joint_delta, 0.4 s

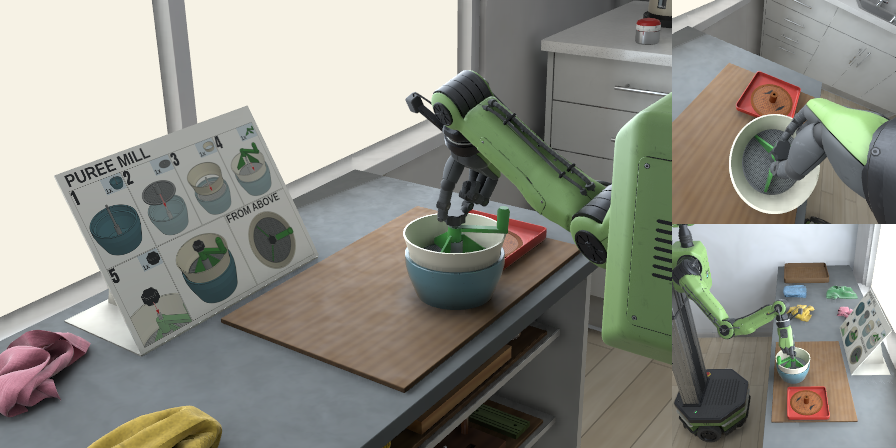R joints 38 27 83 -110 86, 585 -415 154, 23 22 -95, -9 -97 -24, 24, tips 15 20 124, 16 74 125, 6 43 67, -10 41 60. Torso joints 689. Base. Camera -189 808 764, 59 -70 -40, -78 -62 -5

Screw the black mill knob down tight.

R556493412526133501t500499500i500501500m500500506r500499505 B500500500
